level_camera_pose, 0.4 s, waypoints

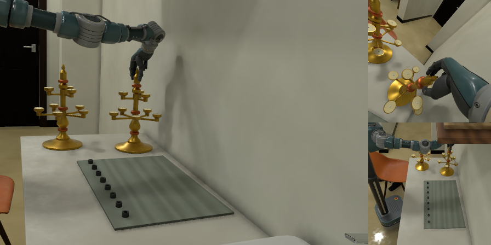R -193 174 1716, -1 100 1, -53 -1 85, 36, tips 15 21 124, 23 71 126, 6 72 125, -10 41 66, -21 39 59. Base. Camera 495, 1 20 98, 100 -7 0
R452543679499600501447499585036t500500500i500500500m500500500r500500500l500500500 B500500500

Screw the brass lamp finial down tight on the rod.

R452543679499600501452499588019t500507500i500488499m500491500
